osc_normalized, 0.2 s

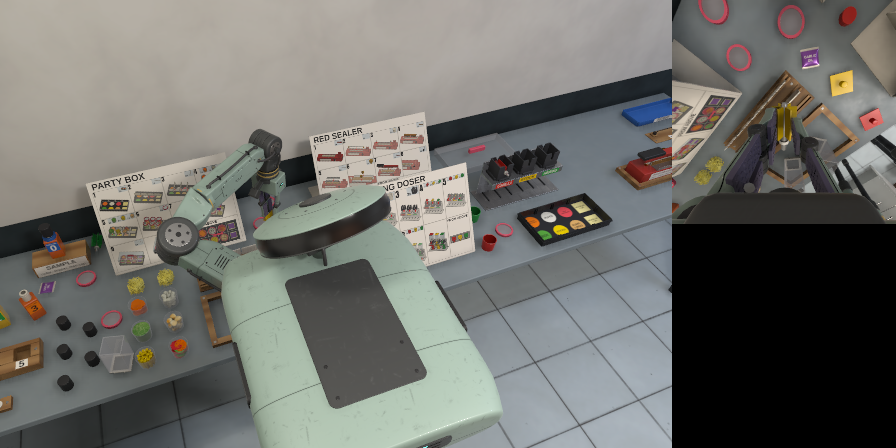R 653 -11 976, -1 2 -100, -74 -68 -1, 18. Base. Camera -481 200 2107, 65 -24 -72, -34 -94 0

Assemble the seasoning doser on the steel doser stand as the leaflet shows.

[0.017, -0.093, 0.013, -0.002, 0.000, 0.028, 0.73, 0.000, 0.000, 0.000]
